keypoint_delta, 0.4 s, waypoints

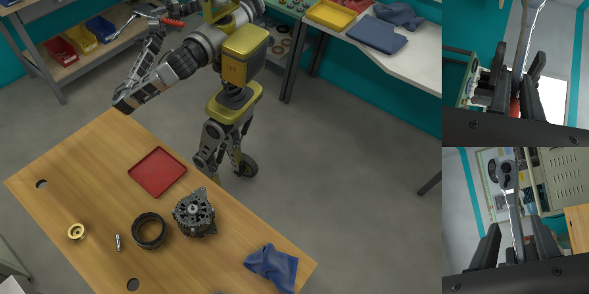R -315 844 1354, -91 0 -41, 1 100 -2, 40. L -291 844 1330, 2 0 100, -2 -100 0, 13. Base. Camera 1176, 0 82 58, 100 0 0

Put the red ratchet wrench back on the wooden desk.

R563487535499531488509529503 L488495493487525500488500498 B500500500
